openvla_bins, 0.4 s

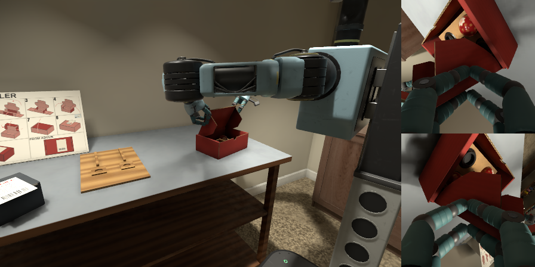R 166 -101 1069, -52 83 -19, 0 -23 -97, 0, tips 19 -7 130, 19 6 129, -19 5 130, -19 -8 130. L 17 -61 933, 44 57 69, -87 46 18, 0, tips 18 8 130, 19 -5 130, -19 -8 130, -19 5 130. Base. Camera 385, 2 -95 -30

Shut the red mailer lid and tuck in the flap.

136 144 124 166 118 163 0 128 127 129 128 128 128 128 128 128 128 128 128 136 144 123 165 117 163 0 128 128 128 128 128 128 128 128 128 128 128 128 128 128 128
